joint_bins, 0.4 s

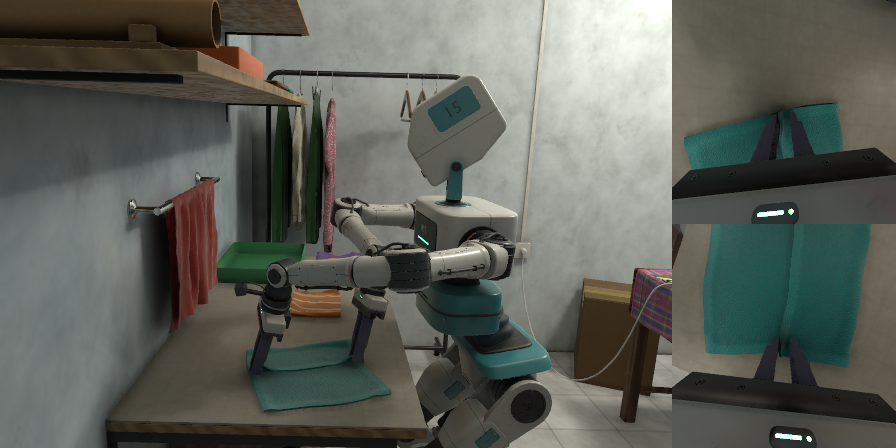R joints 96 -12 -100 92 -99 75 99, 358 165 747, 23 12 -97, 14 -99 -9, 20. L joints 97 38 -107 79 -83 61 47, 607 198 747, 24 -18 -95, 10 -97 21, 20. Torso joints 202. Base. Camera 576 1396 1349, -12 -97 -20, -99 12 3

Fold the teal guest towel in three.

128 126 128 126 128 128 128 41 130 128 127 129 127 130 129 41 128 128 128 128
